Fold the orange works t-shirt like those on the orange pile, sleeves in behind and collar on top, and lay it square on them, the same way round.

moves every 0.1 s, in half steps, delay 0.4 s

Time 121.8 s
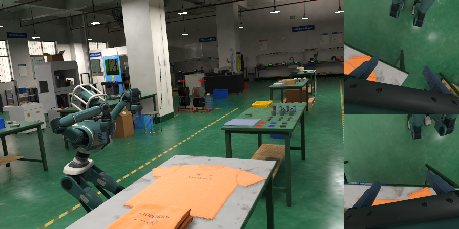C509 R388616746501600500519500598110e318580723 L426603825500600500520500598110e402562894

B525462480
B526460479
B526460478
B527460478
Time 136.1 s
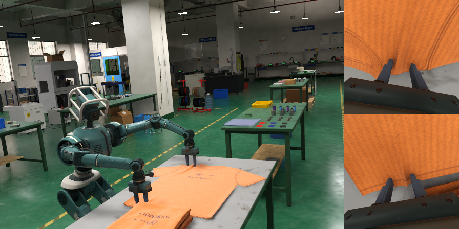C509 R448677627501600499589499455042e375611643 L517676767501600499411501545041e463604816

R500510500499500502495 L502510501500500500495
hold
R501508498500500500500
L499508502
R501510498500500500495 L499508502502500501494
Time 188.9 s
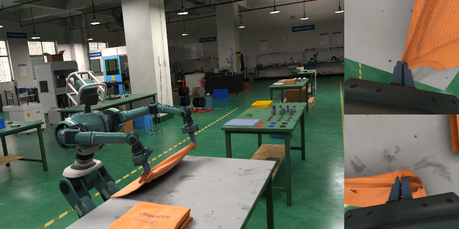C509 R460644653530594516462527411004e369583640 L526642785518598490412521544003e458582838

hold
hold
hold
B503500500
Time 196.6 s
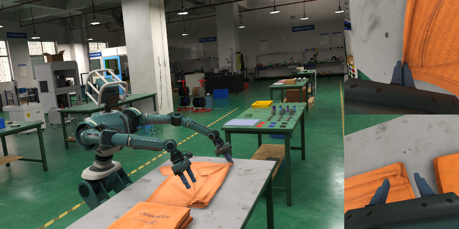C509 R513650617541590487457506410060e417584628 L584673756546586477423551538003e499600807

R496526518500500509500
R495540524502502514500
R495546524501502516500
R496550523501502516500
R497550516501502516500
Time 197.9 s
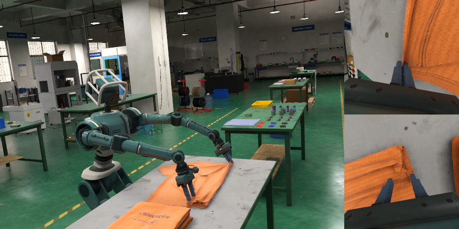C509 R511671625522597489455500411042e427595636 L584673756546586477423551539003e499600807

hold
R500502500
R500506500
R503508499
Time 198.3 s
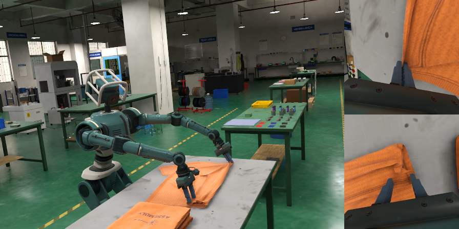C509 R511673625521597489455500411042e428597638 L584673756546586477423551539003e499600807

R503506499
R502504501
R500504500
R501506498
R503506499
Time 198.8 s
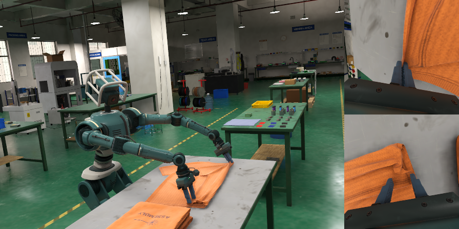C509 R511674625521597489455500411042e428597638 L584673756546586477423551539003e499600807

R502506501
R502504501
R501506498
R501506498
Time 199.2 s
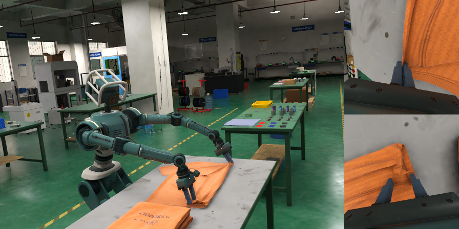C509 R511675625521597489455500411042e428598638 L584673756546586477423551539003e499600807

hold
hold
hold
R500504500
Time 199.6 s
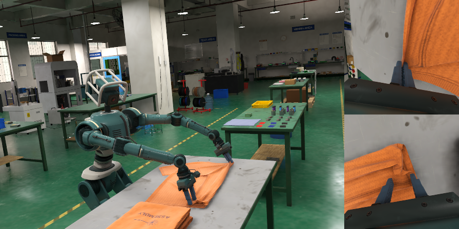C509 R512676625521597489455500411042e429599639 L584673756546586477423551539003e499600807

hold
R500506500
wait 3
R503506499
R503506499500500500494
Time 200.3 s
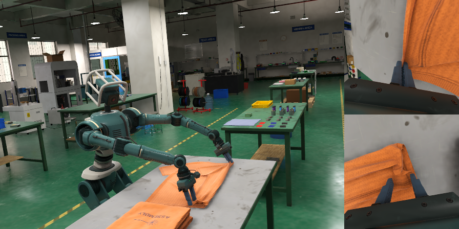C509 R512677625521597489455500411042e429599639 L584672756546586477423551538003e499600807

hold
R502506501500500500490
R501506503
R503506503500500500495
R502506505
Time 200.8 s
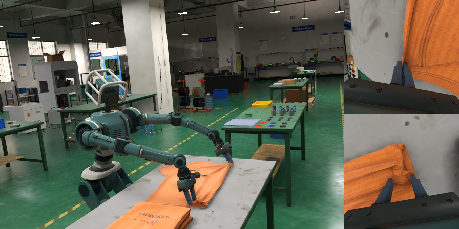C509 R512677625521597489455500411038e429600640 L584672756546586477423551538003e499600807

R502506505500500500496
hold
R501506503500500500495
R503506503
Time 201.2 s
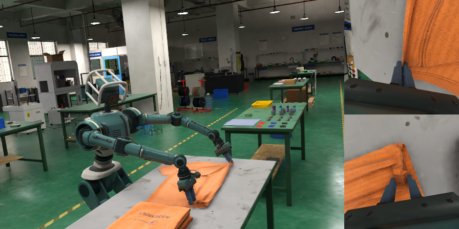C509 R512677625521597489455500411028e430600640 L584672756546586477423551539003e499600807

R503506503500498500495
hold
R501506503500500500493
R501506503502500501493
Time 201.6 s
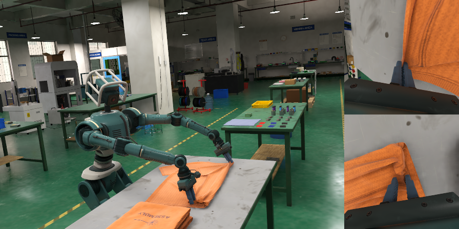C509 R513677625522597489454500411019e430600640 L584672756546586477423551538003e499600807

hold
hold
R501508503500500500500
hold
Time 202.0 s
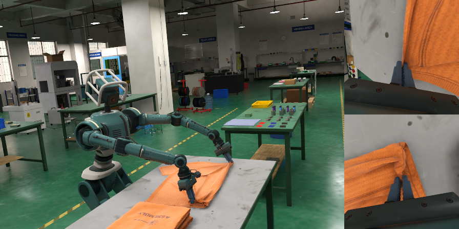C509 R513677626522597489455500411007e430600640 L584672756546586477423551538003e499600807

R499506502
hold
hold
hold
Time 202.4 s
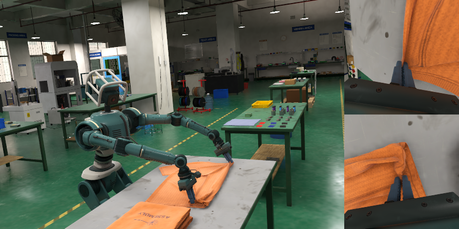C509 R513677626522597489455500411007e430600640 L584672756546586477423551538003e499600807

R502508501
hold
hold
R499506502
hold
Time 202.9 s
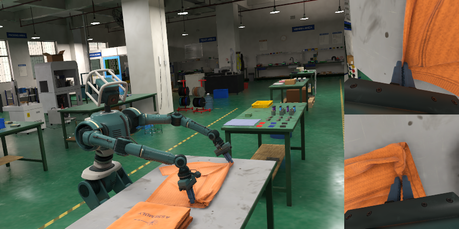C509 R513677626522597489455500411007e430600640 L584672756546586477423551538003e499600807

hold
hold
R502508501
hold
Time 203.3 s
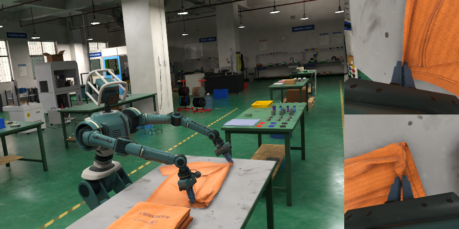C509 R513677626522597489455500411007e430600640 L584672756546586477423551538003e499600807

R499506502
hold
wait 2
R502508501
hold
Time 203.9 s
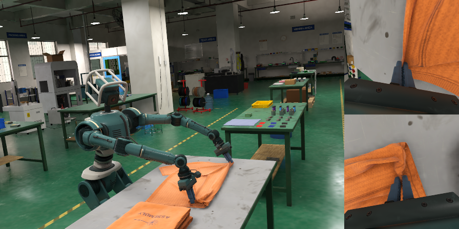C509 R513677626522597489455500411007e430600640 L584672756546586477423551538003e499600807

hold
R499506502
hold
hold
R500508500
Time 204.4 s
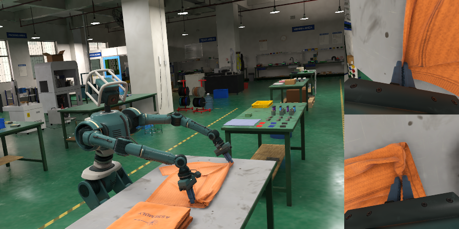C509 R513677626522597489455500411007e430600640 L584672756546586477423551538003e499600807

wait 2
R499506502
hold
R502508501
hold
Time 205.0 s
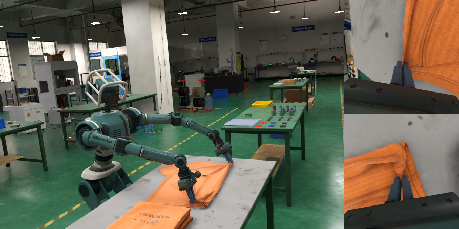C509 R513677626522597489455500411007e430600640 L584672756546586477423551538003e499600807

hold
R499506502
hold
hold
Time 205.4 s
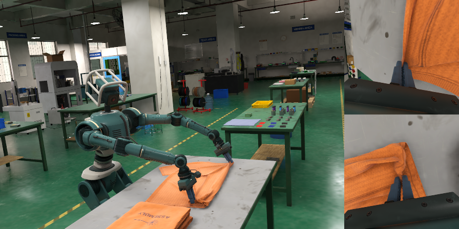C509 R513677626522597489455500411007e430600640 L584672756546586477423551538003e499600807

hold
R500508500
hold
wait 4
R499506502
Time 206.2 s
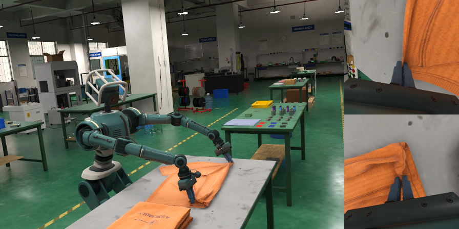C509 R513677626522597489455500411007e430600640 L584672756546586477423551538003e499600807

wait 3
R502508501
hold
R499506502
hold
hold
R500494500499500497500
R500484500497498497500
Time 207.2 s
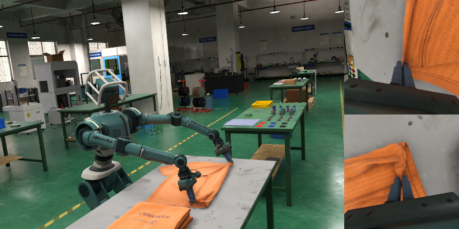C509 R513677626522597489455500411007e430600640 L584672756546586477423551538003e499600807

R503470497494498493495
R509456495493498490500
R510446493492496488500
R512440492492496488500
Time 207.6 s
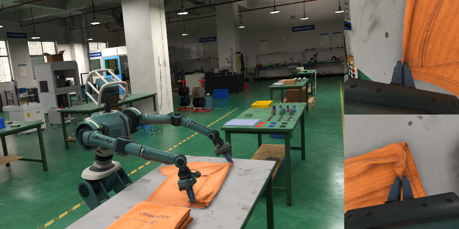C509 R513676626522597489455500411006e429599640 L584673756546586477423551538003e499600807

R513440491491496485500
R518442490491496485500
R518442489490496484500
R523438488489498482500
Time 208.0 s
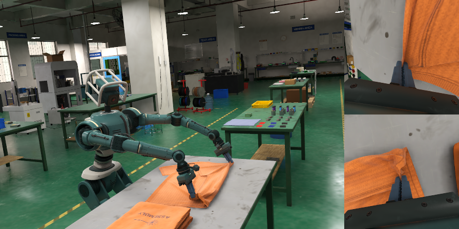C509 R514668625529595485457499410003e426593636 L584673756546586477423551539003e499600807

R526440487489498482500
R529440485489498482500
R532446484487496481500
R533456484487496481500
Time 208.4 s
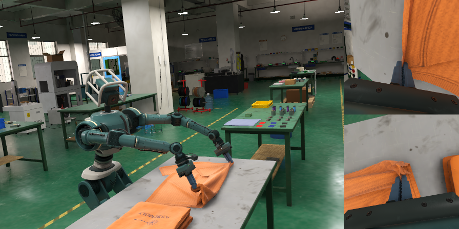C509 R518655624540590480460497408003e423587633 L584673756546586477423551539003e499600807

R536472483489498482500
R537484482489498482500
R538500480487500481500
R540510479487500481500
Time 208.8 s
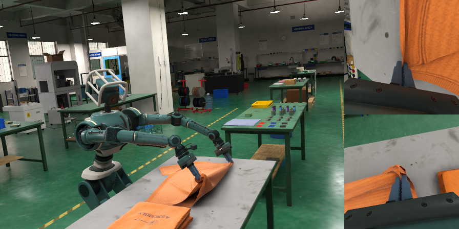C509 R524643621552581474461495408003e422582632 L584673756546586477423551538003e499600807

R542524480488500479500
R544534481489500480500
R542540480489500482500
R540540481490500484500
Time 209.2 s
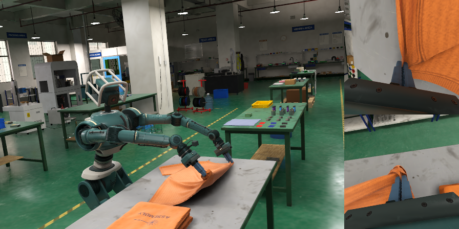C509 R532639618563571469462493408003e424583634 L584672756546586477423551538003e499600807

R531534485492500488500
R520528489495502491500
R511516494496502494500
R504506495
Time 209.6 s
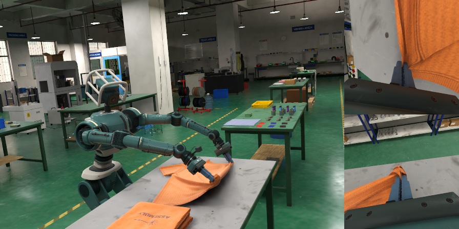C509 R541645614572560464462491408003e429591639 L584672756546586477423551538003e499600807

hold
hold
hold
hold
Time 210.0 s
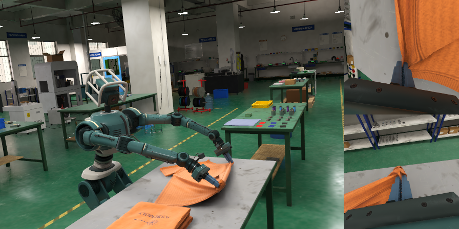C509 R545652612576553462461490408003e433598644 L584673756546586477423551538003e499600807

hold
R498512499499500502500
R498526499501500503500
R497538501501500503500
R496542500501500503500
R496544500501500503500
R496544500502500505500
